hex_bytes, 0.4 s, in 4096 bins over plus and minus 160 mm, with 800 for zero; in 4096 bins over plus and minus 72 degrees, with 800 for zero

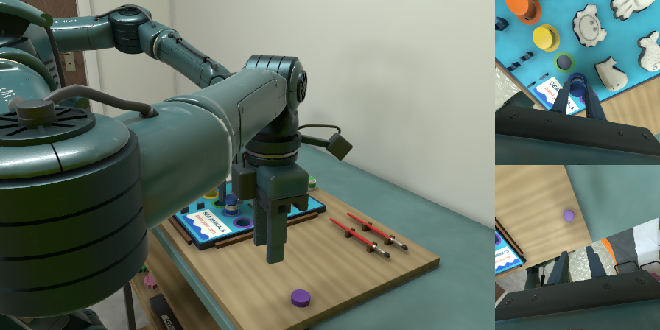R 29 295 455, 0 100 0, 36 0 -93, 33. L -28 360 728, 0 100 0, 97 0 -24, 27. Base. Camera 431, 0 38 93, 100 -1 0

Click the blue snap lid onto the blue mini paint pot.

800800800800800800B3C80980386B800800800D53800800800
